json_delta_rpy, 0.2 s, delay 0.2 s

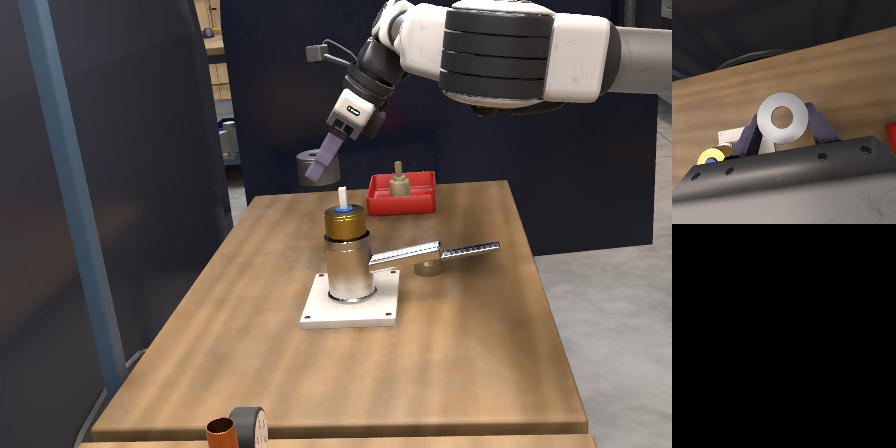R 809 -207 156, 59 2 -81, 5 -100 0, 57. Base. Camera 598 829 431, 17 -93 -33, -98 -15 -10

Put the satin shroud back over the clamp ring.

{"arm": {"position": {"x": -17.9, "y": 40.9, "z": 11.5}, "rotation": {"roll": -0.2, "pitch": 0.4, "yaw": -0.1}, "grip": 0.39}}
